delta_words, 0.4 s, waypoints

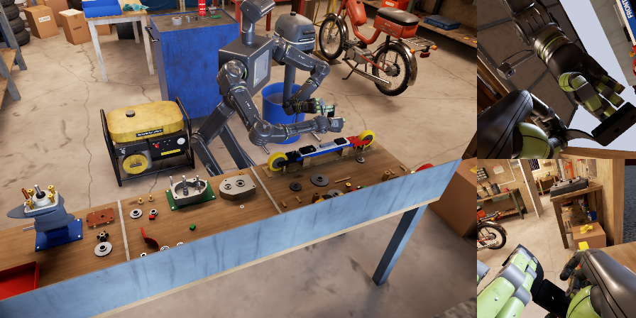R 483 926 1424, 1 62 79, 100 -7 5, 30, tips 16 16 107, 16 78 108, 6 43 74, -10 40 66, -22 39 60. L 471 854 1444, 99 -12 -4, 10 51 86, 0, tips 15 -42 125, 24 -53 126, 7 -54 125, -10 -43 56, -22 -41 51. Base. Camera 1089, 1 64 77, 100 -1 0

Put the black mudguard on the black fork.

R down 10 away 13 tipaway 0 close 1t500500500i500500500m500500500r500500499l500500499 L right 0 tipaway 0t504484494i497509496m498507496r500501500l500500500 B500500500
